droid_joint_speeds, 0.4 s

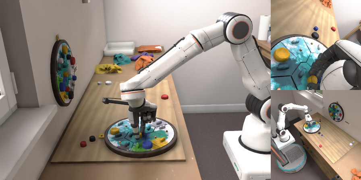R joints -12 22 102 -63 92 101, 572 -34 58, -1 -3 -100, -21 -98 3, 19, tips 21 43 177, 34 81 178, 9 84 178, -14 61 80, -31 59 72. Torso joints 405. Base. Camera 529 1019 679, 4 -93 -37, -100 -3 -4

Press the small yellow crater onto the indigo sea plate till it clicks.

[0.00, -0.04, -0.10, -0.05, 0.09, -0.18, 0.73, 0.000, -0.020, 0.000, 0.000, 0.031, 0.000, 0.000, 0.022, 0.000, 0.000, -0.011, 0.013, 0.001, -0.009, 0.012, 0.000, 0.000, 0.000, 0.000]
